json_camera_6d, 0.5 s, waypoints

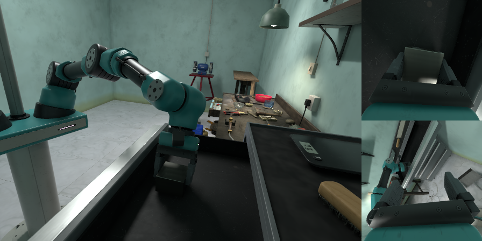R -507 -109 378, 77 60 -21, -63 73 -27, 94. L -18 138 483, -17 98 -8, -96 -15 23, 70. Camera 329, 7 -94 -34
{"right": {"position": [-0.507, -0.109, 0.378], "rotation": [0.011, -0.339, -0.941, -0.633, 0.726, -0.269], "gripper": 0.094}, "left": {"position": [-0.018, 0.138, 0.483], "rotation": [-0.214, -0.113, -0.970, -0.961, -0.151, 0.230], "gripper": 0.070}}

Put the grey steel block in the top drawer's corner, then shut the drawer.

{"right": {"position": [-0.507, -0.109, 0.378], "rotation": [0.011, -0.339, -0.941, -0.633, 0.726, -0.269], "gripper": 0.094}, "left": {"position": [-0.014, 0.117, 0.494], "rotation": [-0.214, -0.113, -0.970, -0.961, -0.151, 0.230], "gripper": 0.060}}
